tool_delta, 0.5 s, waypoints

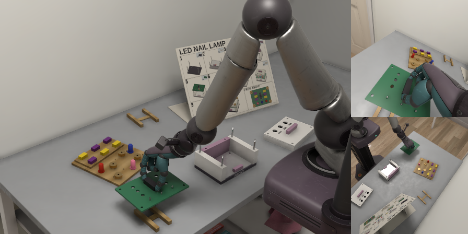R -41 798 1046, -20 97 -17, -67 0 75, 28, tips 15 17 124, 15 74 125, 6 45 63, -10 43 56, -22 42 51. Base. Camera 891, 2 49 87, 100 -3 0

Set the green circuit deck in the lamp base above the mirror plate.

R376597412500500500485t501514498i502486497m500500500r500500500l500500500 B500500500
